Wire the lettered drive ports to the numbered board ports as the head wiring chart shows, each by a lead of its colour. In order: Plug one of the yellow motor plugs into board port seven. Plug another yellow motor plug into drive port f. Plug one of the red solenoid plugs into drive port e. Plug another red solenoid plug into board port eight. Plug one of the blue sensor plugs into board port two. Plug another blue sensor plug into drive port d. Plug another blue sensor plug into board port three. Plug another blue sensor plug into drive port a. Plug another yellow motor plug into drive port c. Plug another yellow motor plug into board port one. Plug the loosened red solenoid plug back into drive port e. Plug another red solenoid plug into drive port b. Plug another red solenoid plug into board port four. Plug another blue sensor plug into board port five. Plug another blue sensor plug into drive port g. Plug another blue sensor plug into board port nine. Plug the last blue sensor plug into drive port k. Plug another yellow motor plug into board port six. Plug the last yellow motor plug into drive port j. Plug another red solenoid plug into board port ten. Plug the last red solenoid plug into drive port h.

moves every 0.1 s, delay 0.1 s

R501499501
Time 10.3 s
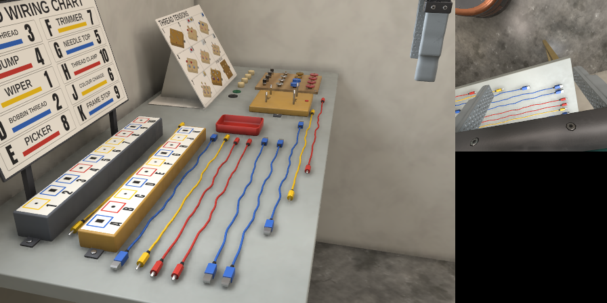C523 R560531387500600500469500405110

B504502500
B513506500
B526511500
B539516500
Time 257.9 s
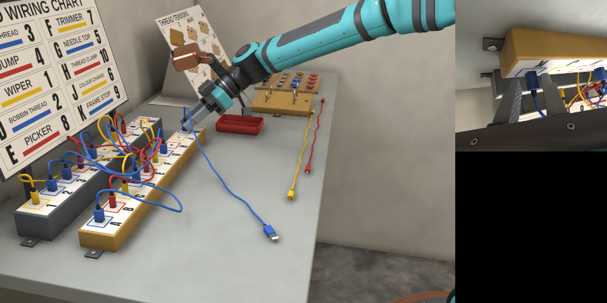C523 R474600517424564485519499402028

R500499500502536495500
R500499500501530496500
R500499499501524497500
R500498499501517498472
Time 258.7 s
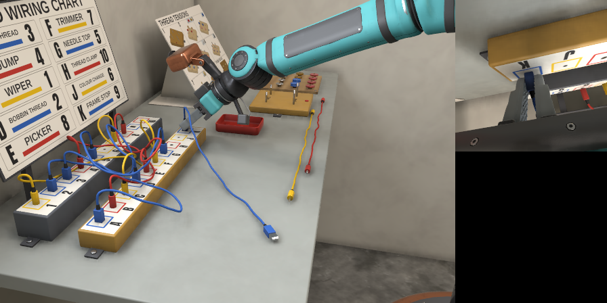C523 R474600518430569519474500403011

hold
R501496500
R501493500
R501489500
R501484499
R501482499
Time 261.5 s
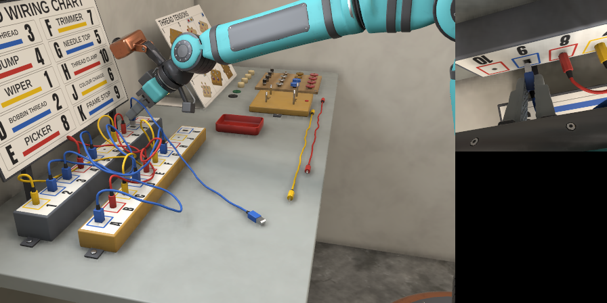C523 R442592514430569518474499403011

R501507499
R501508499
R501509500500499500500
R501511500
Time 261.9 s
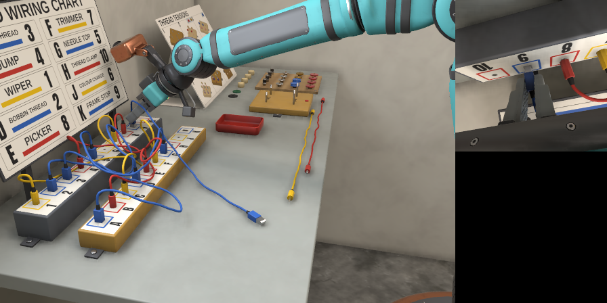C523 R442594514429568518475500403011

R501511500
R500511500
hold
R501502500
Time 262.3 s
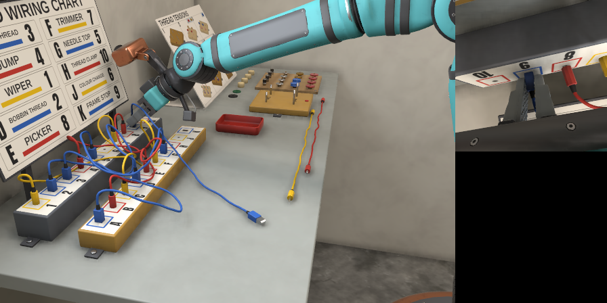C523 R442596514428567518475499403011

R501499500
R501498500
hold
hold
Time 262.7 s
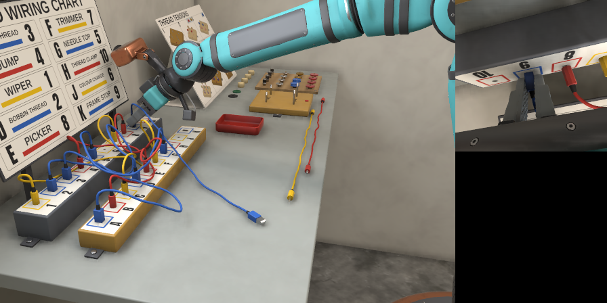C523 R442596514429568518475499403011

R501498500501501500517
hold
hold
R501498499500500500500
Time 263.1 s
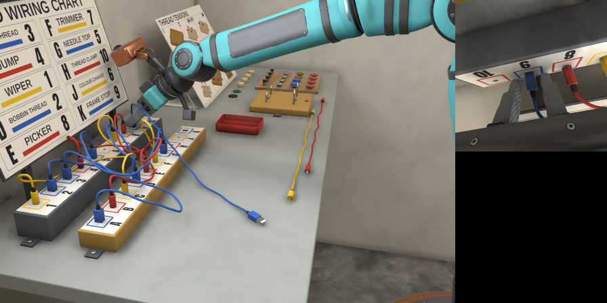C523 R442596514429568519475500403028

R501497499
R506493498
R512487496
R518481491
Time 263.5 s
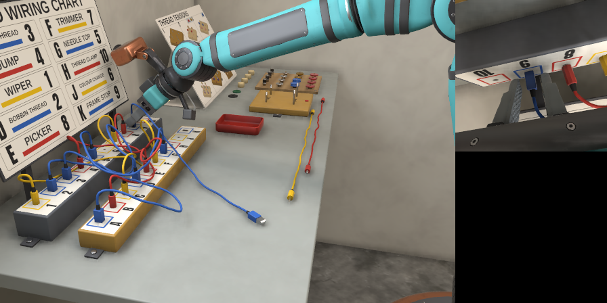C523 R442595514430569518475500403028

R519479486
R514482479
R505489474
R494497472
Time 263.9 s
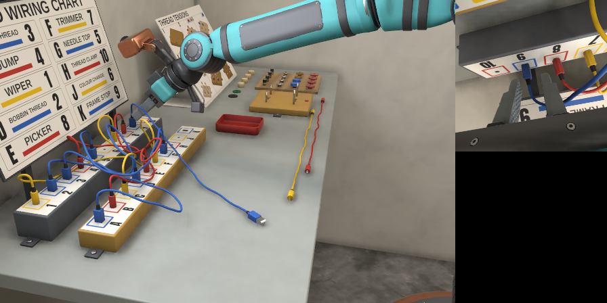C523 R448589509429568518475500403028

R486506475
R482512485
R481516493
R484514500
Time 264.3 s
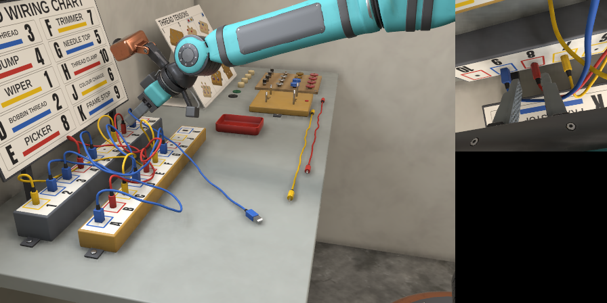C523 R443591502430569519475500403028

R487511501500500501500
R492506501
R497502500
hold
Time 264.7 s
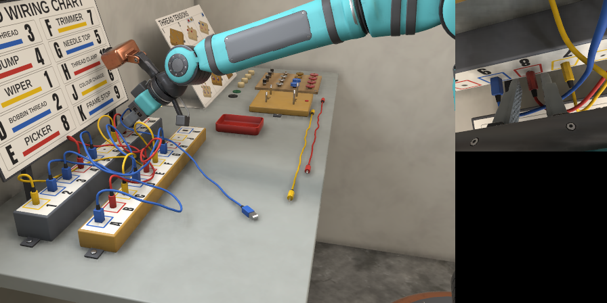C523 R439595502429568519475500403028

R501499499500500500472
hold
hold
hold
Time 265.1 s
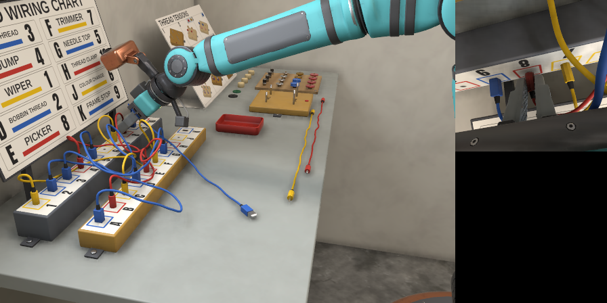C523 R439595502429568519475500403011

hold
R501501500
R501503500
R501506500
R501508500
hold
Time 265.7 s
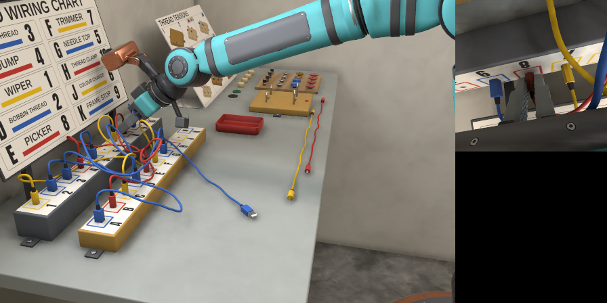C523 R439596502429567519475500403011

R501505500
R501501500
R501498500
R501497500
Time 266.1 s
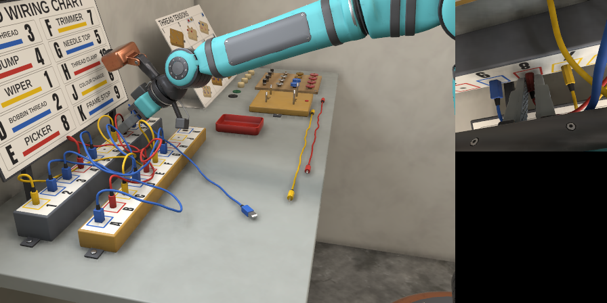C523 R439596502429568519475500403011

hold
hold
R501497500501500500517
hold
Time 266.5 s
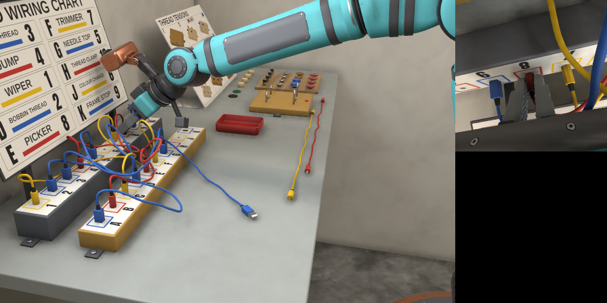C523 R439596502429568518475500403011

hold
hold
R502497499
R508492497
R516484495500500500494
